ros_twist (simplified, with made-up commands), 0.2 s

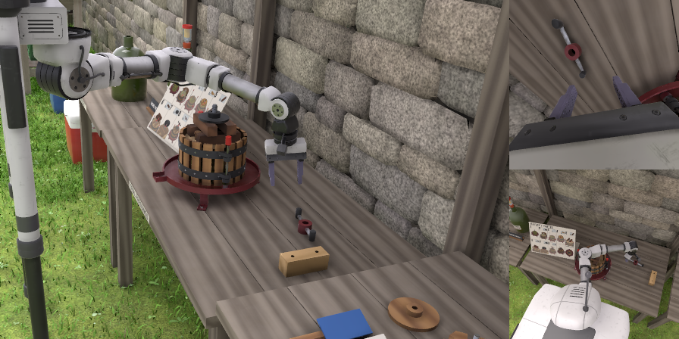R 808 -141 138, 12 0 -99, -93 36 -11, 67. Base. Camera 61 -1405 794, 42 82 -40, 90 -42 7

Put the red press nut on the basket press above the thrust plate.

twist: {linear: {x: 0.087, y: -0.142, z: -0.131}, angular: {x: 0.01, y: 0.39, z: 0.34}}
gripper: {position: 0.067}
cmd_vel: {linear: {x: 0.000, y: 0.000}, angular: {z: 0.00}}
